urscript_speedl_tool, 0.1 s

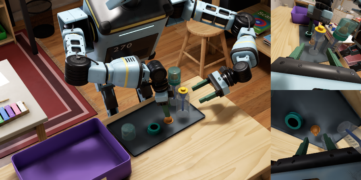R 71 1205 1295, 21 98 -2, 12 0 99, 51. L 204 1171 1347, -91 34 -25, -26 0 97, 75. Base. Camera 1277, -4 64 76, 100 6 0

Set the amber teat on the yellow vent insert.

speedl(in_tool([0.022, -0.003, 0.118, 0.00, 0.00, 0.00]), a=5) # right
rq_move(137) # right
speedl(in_tool([0.000, 0.000, 0.000, 0.00, 0.00, 0.00]), a=5) # left
rq_move(82) # left
set_base([0.000, 0.000, 0.00])
